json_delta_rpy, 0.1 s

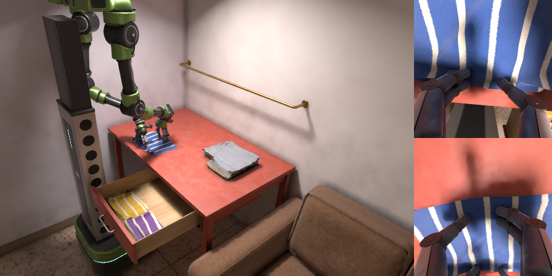R 401 -22 798, 0 0 -100, 0 -100 0, 45, tips 0 -31 145, 12 31 146, -12 31 146. L 247 -23 797, 0 0 -100, 0 -100 0, 46, tips 0 32 145, 12 -31 146, -12 -31 146. Base. Camera -534 -1519 1747, 59 65 -47, 76 -65 4

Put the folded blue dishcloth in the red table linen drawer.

{"right": {"position": {"x": -0.5, "y": 0.0, "z": 0.2}}}
